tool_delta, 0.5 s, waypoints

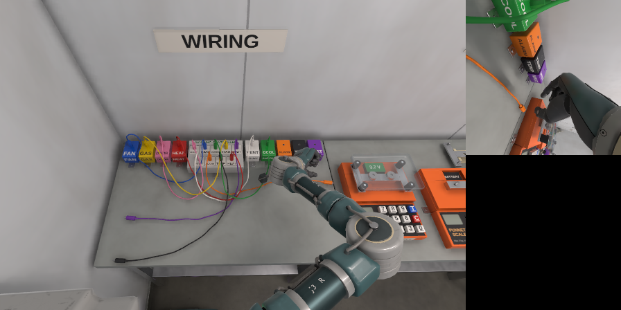R 297 826 478, 73 67 -8, 11 0 99, 13, tips 16 27 125, 15 67 126, 7 44 74, -10 40 66, -22 39 59. Base. Camera 910, 1 84 54, 100 -1 0

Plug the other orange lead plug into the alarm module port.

R507489555500490500501t501499500i499500500m500500500r500500499l500500500 B500500500
